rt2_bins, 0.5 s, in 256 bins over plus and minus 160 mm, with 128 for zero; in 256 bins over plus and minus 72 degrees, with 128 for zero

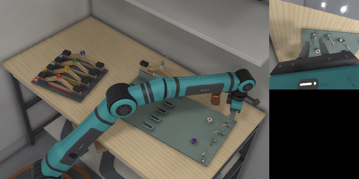R 651 -713 101, 0 0 -100, -98 -18 0, 32. Camera -612 -798 1376, 65 32 -69, 46 -89 3

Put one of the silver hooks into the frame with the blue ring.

0 128 128 102 128 128 93 180
